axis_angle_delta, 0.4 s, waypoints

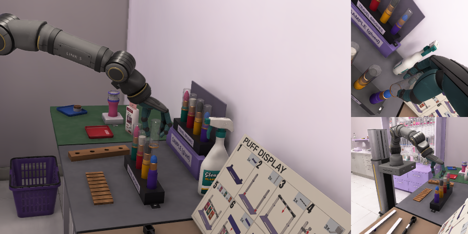R 603 -281 204, 1 -1 -100, 100 3 1, 21, tips 13 23 105, 18 56 105, 3 57 106. Base. Camera 254 -1316 623, 35 88 -32, 94 -34 9

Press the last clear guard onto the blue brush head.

position: 0.3 -0.3 -0.1; rotation: -0.50 -0.63 -0.59 0.6; gripper: 0.7; thumb: 0.1 0.9 -0.2; index: -0.1 -0.5 -0.1; middle: 0.0 -0.5 -0.2
base: 0.0 0.0 0.0
